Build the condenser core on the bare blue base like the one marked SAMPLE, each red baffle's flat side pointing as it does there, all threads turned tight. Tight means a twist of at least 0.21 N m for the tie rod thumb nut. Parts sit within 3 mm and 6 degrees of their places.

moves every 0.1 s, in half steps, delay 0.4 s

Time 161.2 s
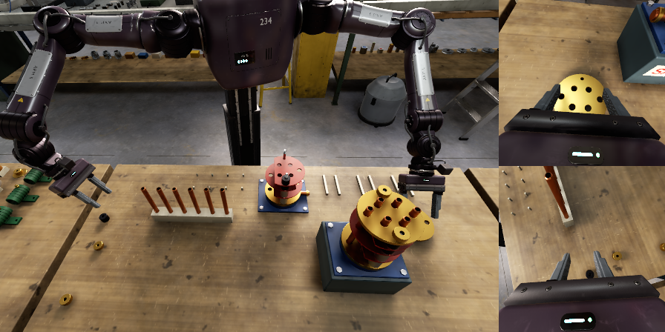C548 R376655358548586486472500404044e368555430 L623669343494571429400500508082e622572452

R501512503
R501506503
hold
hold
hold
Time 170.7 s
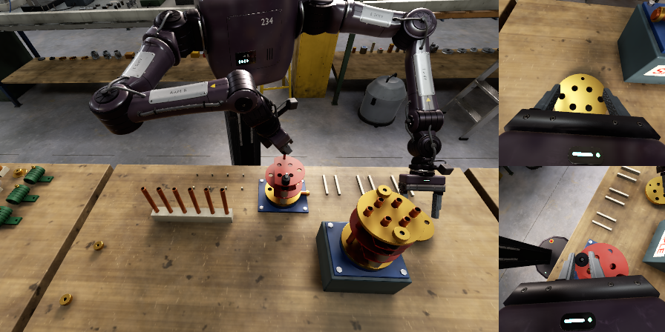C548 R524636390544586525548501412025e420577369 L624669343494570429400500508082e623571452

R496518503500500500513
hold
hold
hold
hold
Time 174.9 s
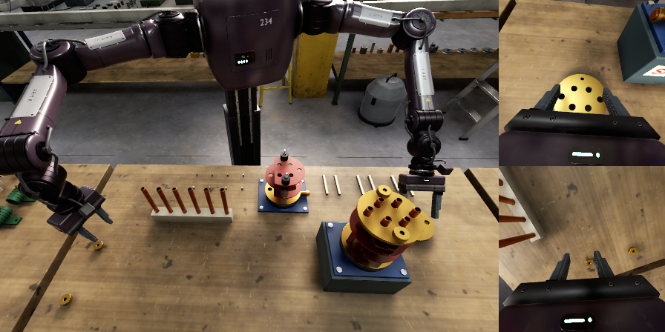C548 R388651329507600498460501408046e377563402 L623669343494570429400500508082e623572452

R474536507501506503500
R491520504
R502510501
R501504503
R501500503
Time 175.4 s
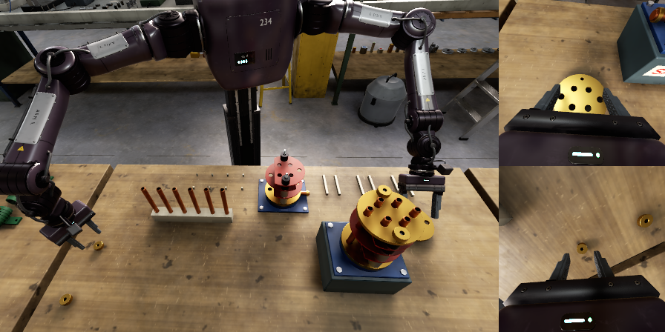C548 R370668332501600500448501414046e379567399 L623669343494571429400500508082e623572452

hold
hold
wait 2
R504496502
R505496503
hold
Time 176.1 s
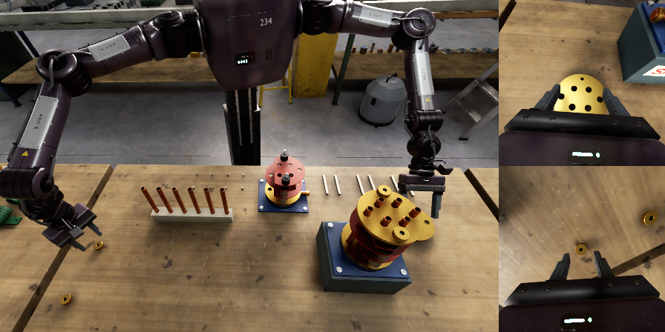C548 R370671332500600500448500415046e380568398 L623669343494570429400500508082e623572452

hold
L499506502
L499516502
L501526503
L501532503
L499528502
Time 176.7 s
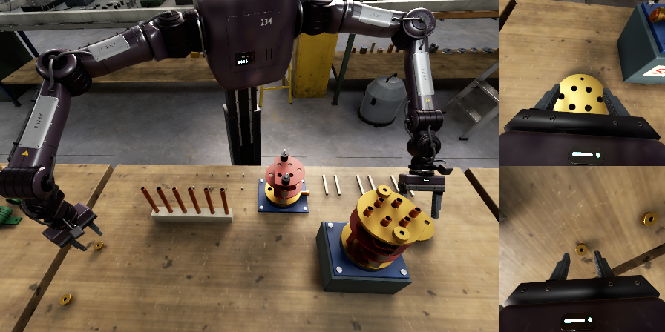C548 R370671332500600500448500415046e380568398 L623669343494570429400500508082e623572452

L499516502500502500500
L501510503
L500508504
hold
L501500503
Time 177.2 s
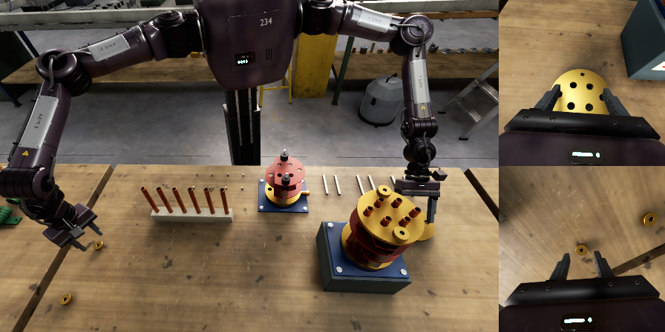C548 R370671332500600500448500415046e380568398 L623676343494571429400500508082e621575449

L501498503500500500460
L501498503500500500460
L501498503500500500460
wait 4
L501500503500500500460
L499500502500500500490
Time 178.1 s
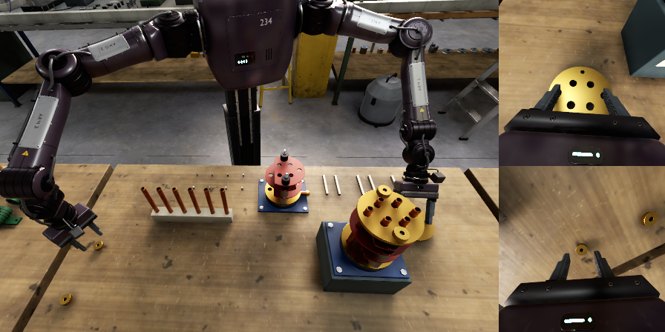C548 R370671332500600500448500415046e380568398 L623678343494571430400500509082e621576448

L499500502500500500490
L499500502500500500490
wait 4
L501490503
L499474502
L492446503
L482418504
L468402515
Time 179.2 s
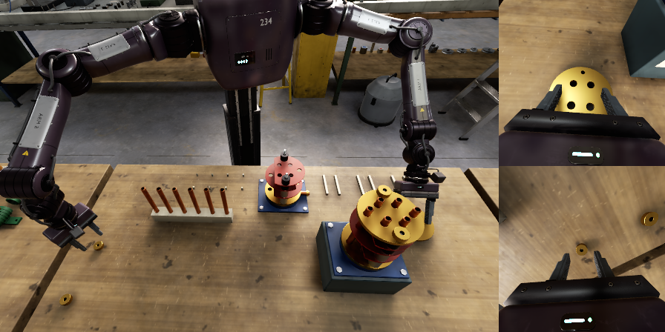C548 R370671332500600500448500414046e380568398 L623677343494571430400500509076e621576448

L452396518
L443396518497498501500
L442398517
L439402518
L433408521e502478522
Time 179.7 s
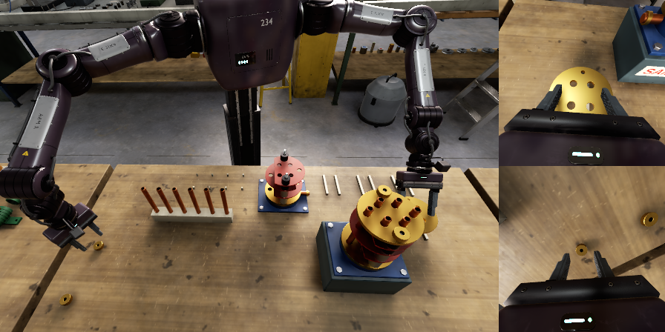C548 R370671332500600500448500415046e380568398 L619664345494571430400500509076e624569456

L422418525
L413430529
L405446532
R501498503 L399460533
L395474533
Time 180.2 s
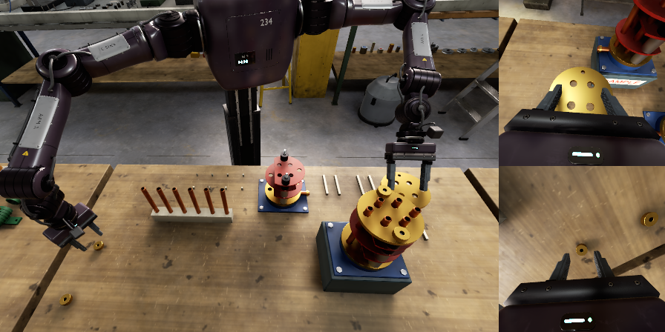C548 R371671332500600500448500414046e380568398 L603638350495571430400500508076e626562468

L395486533498498499500
L396494536e491482430
Re505494491 L395494538499500502500
L396494536
L395496538
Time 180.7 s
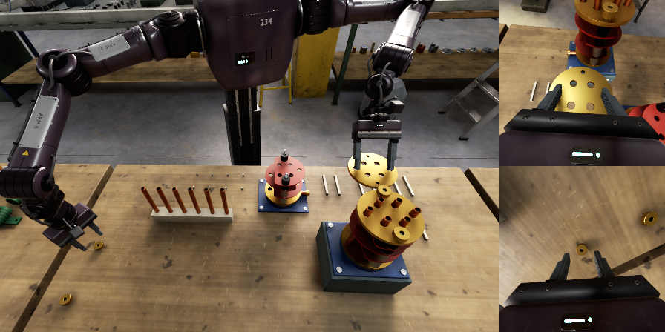C548 R370671332500600500448500414046e380568398 L576626358495571430400500508076e625560466

L395498538
L397494537
L404494533e396474367
L416498531e380454388
L443510522e398454427
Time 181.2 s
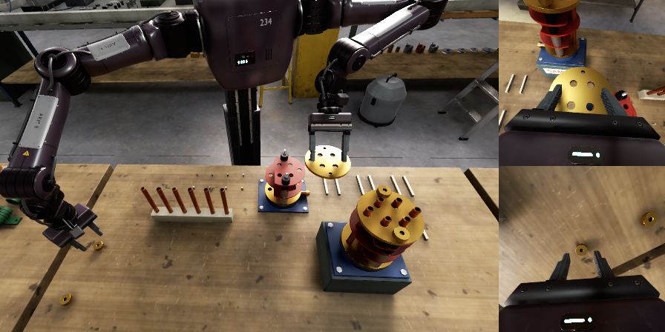C548 R370671332500600500448500415046e380567398 L547626367495571430400500507076e619555442

L469520516e433472460
L490516511499498502500e469492482
L503506506e492504494
L504502505e501506498
L501500503e496500498
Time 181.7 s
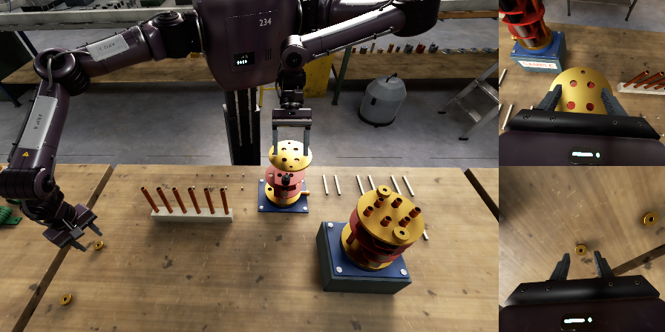C548 R370671331501600500448500414046e380567398 L523628375495571430400500507076e592546411

L498498504
hold
hold
hold
L503496506
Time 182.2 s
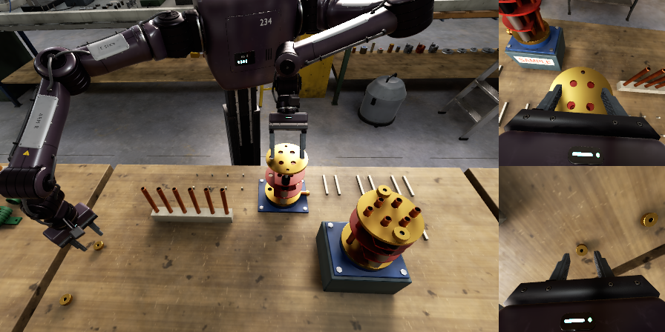C548 R371671332500600500448500414046e380567398 L522631375496571430400500506076e588545409

hold
hold
L500500504498500499500
L500504504
L500508504
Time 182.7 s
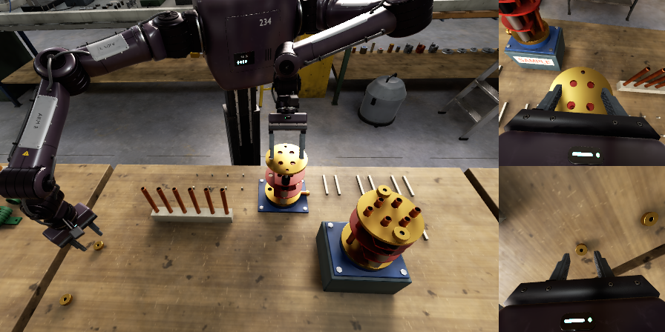C548 R370671332500600500448500414046e380567398 L522631375496571430400500506076e588545409

L501510503
L502508505
L502504505
hold
hold
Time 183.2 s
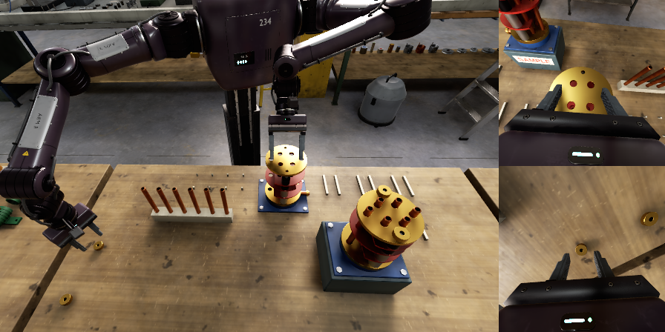C548 R370671332500600500448500415046e380567398 L522633375496571429400500506076e587546408

hold
L500502504
L502508505
L502508505
L501510503500500500510
L501506503500500500506
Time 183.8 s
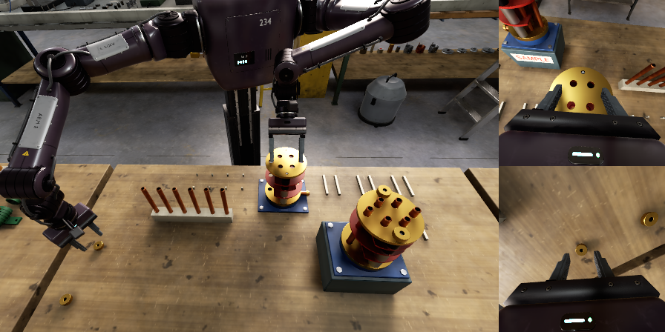C548 R370671332500600500448500414046e380567398 L522635375496571429400500506076e587548407

hold
hold
hold
hold
hold
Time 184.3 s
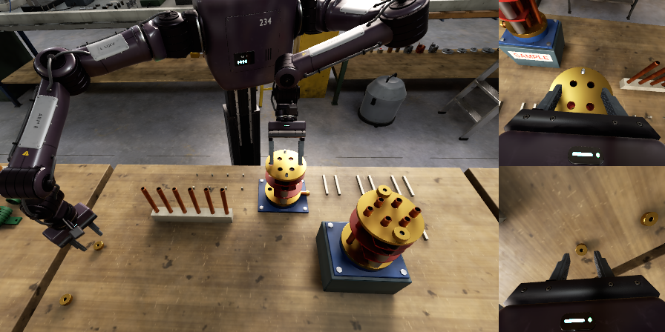C548 R370671332500600500448500415046e380567398 L522638375496571429400500506076e587550407

hold
L500490504
L503476504
L508460497
L518448491503500499500
L541450478507500499500
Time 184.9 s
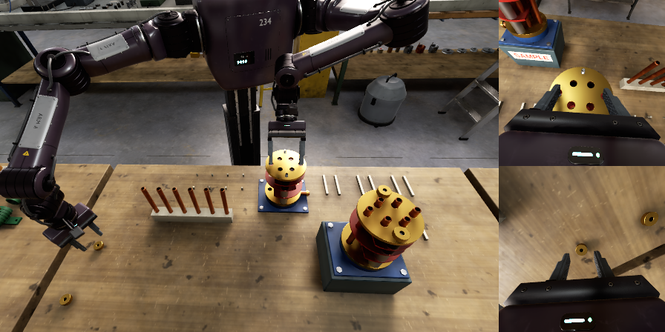C548 R370671332500600500448500415046e380567398 L522638375496571429400500506082e588550407

L561458464512500499500
L574462453512500499500
L578464450513500500500e564492576
L582464455513500500500e549492571
L586466464513500500500e542496567
